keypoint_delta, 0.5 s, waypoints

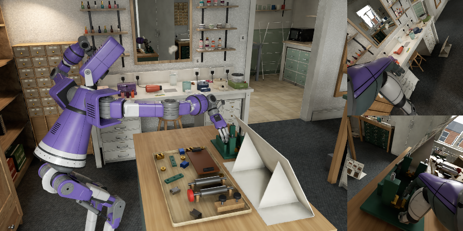R 277 674 1330, 25 97 5, 20 0 -98, 49, tips 11 20 124, 20 74 125, 4 94 126, -12 92 121. L -543 375 1857, 0 100 0, -39 0 -92, 96, tips 15 12 123, 21 -106 124, 4 -106 125, -13 -107 122. Base. Camera 1580, -1 37 93, 100 2 0

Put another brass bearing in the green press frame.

R500464500501501496499500505t500500500i500500500m500499500r500502500 L500500500 B500500500
